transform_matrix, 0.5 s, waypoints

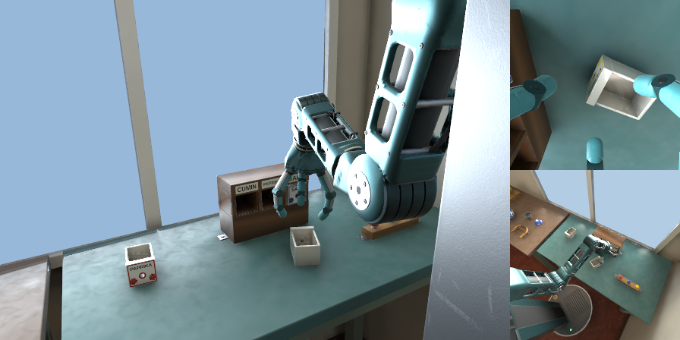R 487 68 100, -1 6 -100, -99 15 2, 83, tips 0 -50 152, 43 25 152, -43 25 152. Base. Camera -251 217 430, 95 -6 -30, -7 -100 -4
matrix: -0.150 -0.989 -0.010 0.487 -0.987 0.149 0.065 0.068 -0.062 0.019 -0.998 0.100; gripper: 0.083; thumb: 0.000 -0.050 0.152; index: 0.043 0.025 0.152; middle: -0.043 0.025 0.152
base: 0.000 0.000 0.000

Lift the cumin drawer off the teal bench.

matrix: -0.046 -0.999 0.003 0.478 -0.999 0.046 0.002 0.069 -0.002 -0.003 -1.000 0.046; index: 0.043 0.025 0.153
